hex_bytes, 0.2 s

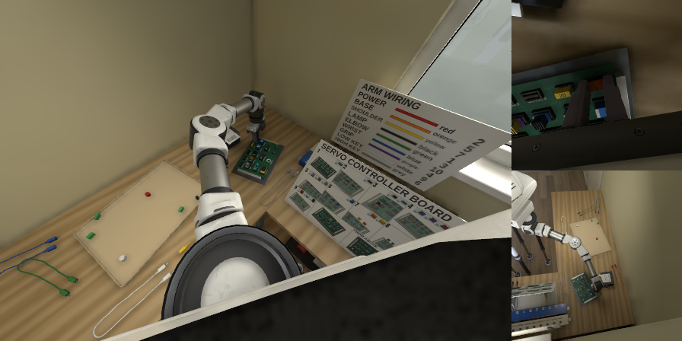R 1 643 663, 0 100 0, 42 0 91, 18. Base. Head -15 55. Camera 689, 0 82 58, 100 0 0

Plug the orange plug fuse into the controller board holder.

7FB7F681D800800800FFF800800800800800
